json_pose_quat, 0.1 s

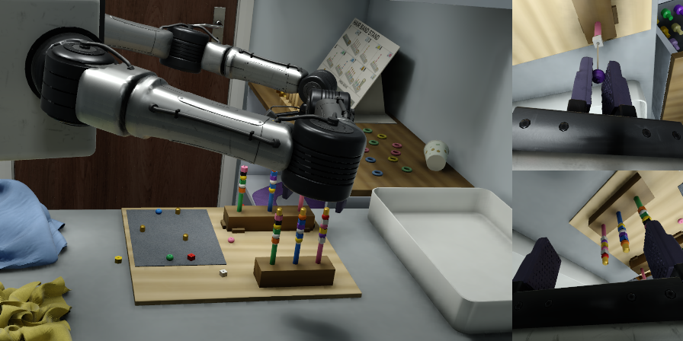R 491 -199 246, 0 0 -100, -70 71 0, 94. L 640 100 187, 0 0 -100, 60 80 0, 14. Base. Camera -179 -1295 831, 41 82 -39, 91 -40 11
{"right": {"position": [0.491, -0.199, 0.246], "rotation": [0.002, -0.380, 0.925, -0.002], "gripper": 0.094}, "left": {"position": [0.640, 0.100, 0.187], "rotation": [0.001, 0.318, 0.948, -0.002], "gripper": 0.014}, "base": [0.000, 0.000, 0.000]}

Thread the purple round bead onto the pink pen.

{"right": {"position": [0.491, -0.199, 0.247]}, "left": {"position": [0.640, 0.100, 0.173], "rotation": [0.001, 0.318, 0.948, -0.001], "gripper": 0.009}}
